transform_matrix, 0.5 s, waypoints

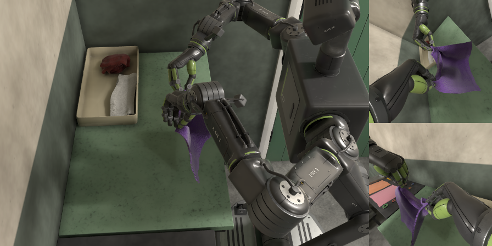R 403 -65 1115, -5 70 -71, 94 28 21, 0, tips 16 40 123, 22 52 125, 2 47 126, -12 47 122, -28 49 109. L 412 84 1139, 27 6 -96, -24 97 -1, 0, tips 15 -42 124, 22 -54 127, 5 -43 122, -12 -47 122, -28 -49 109. Base. Camera 402 836 1959, 0 -68 -74, -100 0 0
right matrix: -0.344 0.938 -0.048 0.403 0.660 0.277 0.698 -0.065 0.668 0.209 -0.714 1.115; gripper: 0.000; thumb: 0.016 0.040 0.123; index: 0.022 0.052 0.125; middle: 0.002 0.047 0.126; ring: -0.012 0.047 0.122; little: -0.028 0.049 0.109
left matrix: -0.934 -0.238 0.268 0.412 -0.232 0.971 0.055 0.084 -0.273 -0.011 -0.962 1.139; gripper: 0.000; thumb: 0.015 -0.042 0.124; index: 0.022 -0.054 0.127; middle: 0.005 -0.043 0.122; ring: -0.012 -0.047 0.122; little: -0.028 -0.049 0.109
base: 0.000 0.000 0.000

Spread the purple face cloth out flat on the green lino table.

right matrix: -0.353 0.934 -0.054 0.401 0.655 0.288 0.699 -0.065 0.668 0.211 -0.713 1.119; thumb: 0.020 0.071 0.105; index: 0.019 0.031 0.115; middle: 0.005 0.036 0.119; ring: -0.012 0.048 0.122; little: -0.028 0.050 0.109
left matrix: -0.935 -0.238 0.263 0.409 -0.231 0.971 0.056 0.084 -0.269 -0.008 -0.963 1.142; thumb: 0.021 -0.080 0.102; index: 0.018 -0.027 0.115; middle: 0.005 -0.039 0.120; little: -0.028 -0.050 0.109
